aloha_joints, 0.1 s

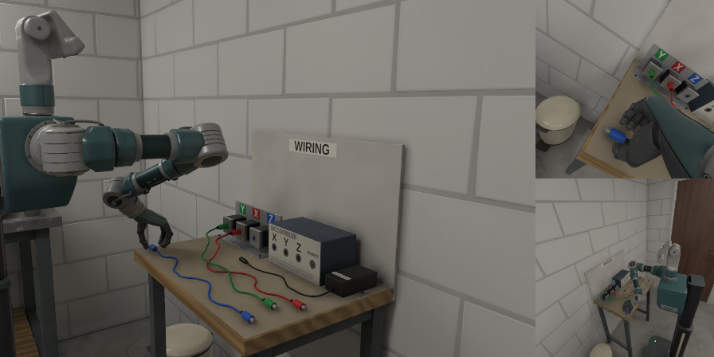R joints 91 9 -123 129 -146 89 -38, 377 69 26, 8 13 -99, 99 -11 7, 33, tips 16 22 124, 21 71 125, 4 70 125, -12 70 122, -28 72 109. Torso joints 719. Base. Camera -240 -1167 459, 66 74 -16, 75 -66 1
[1.595, 0.159, -2.150, 2.251, -2.540, 1.557, -0.671, 0.34, 0.016, 0.022, 0.124, 0.021, 0.071, 0.125, 0.004, 0.070, 0.125, -0.012, 0.070, 0.122, -0.028, 0.072, 0.109, 0.719, 0.000, 0.000, 0.000]

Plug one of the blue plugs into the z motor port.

[1.578, 0.154, -2.170, 2.236, -2.566, 1.544, -0.669, 0.13, 0.018, 0.046, 0.117, 0.020, 0.059, 0.122, 0.004, 0.064, 0.123, -0.012, 0.069, 0.122, -0.028, 0.072, 0.109, 0.719, 0.000, 0.000, 0.000]
